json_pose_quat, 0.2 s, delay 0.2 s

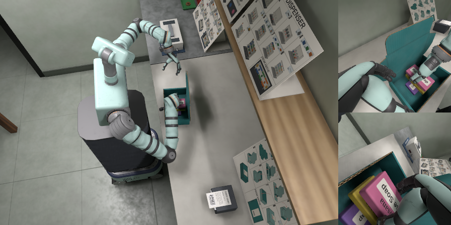R 384 2 73, 25 -3 -97, 12 99 0, 55, tips 13 6 105, 18 73 105, 3 73 105. L 374 143 222, -44 -43 -79, -89 35 30, 72, tips 13 3 105, 18 -82 105, 4 -81 105. Base. Camera 255 -870 1526, 4 49 -87, 99 -16 -4
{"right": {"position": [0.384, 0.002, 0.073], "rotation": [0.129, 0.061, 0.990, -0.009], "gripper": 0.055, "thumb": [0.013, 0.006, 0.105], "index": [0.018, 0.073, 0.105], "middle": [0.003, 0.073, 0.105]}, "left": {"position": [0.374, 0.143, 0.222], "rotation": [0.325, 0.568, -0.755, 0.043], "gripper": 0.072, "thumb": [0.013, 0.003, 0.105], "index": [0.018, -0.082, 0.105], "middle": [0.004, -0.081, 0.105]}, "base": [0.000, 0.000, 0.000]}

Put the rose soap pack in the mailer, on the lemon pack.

{"right": {"position": [0.384, 0.002, 0.059], "rotation": [0.130, 0.061, 0.990, -0.008], "gripper": 0.039, "thumb": [0.013, 0.027, 0.102], "index": [0.017, 0.060, 0.104], "middle": [0.003, 0.065, 0.104]}}
